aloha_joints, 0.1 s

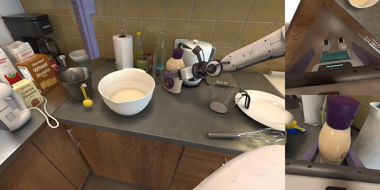R joints -26 123 -16 102 -48 -16 -10, 579 -519 99, 87 -2 -50, -3 -100 0, 72. L joints 155 6 -105 75 -26 103 -112, 305 -10 401, 0 0 -100, 0 -100 0, 128. Torso joints 383. Camera 142 -47 453, 65 -42 -63, -55 -84 0
[2.702, 0.102, -1.825, 1.303, -0.462, 1.793, -1.962, 1.00, -0.449, 2.143, -0.281, 1.781, -0.841, -0.279, -0.171, 0.56, 0.383]

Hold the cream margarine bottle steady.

[2.703, 0.103, -1.825, 1.304, -0.462, 1.793, -1.961, 1.00, -0.364, 2.162, -0.322, 1.803, -0.839, -0.240, -0.163, 0.50, 0.383]
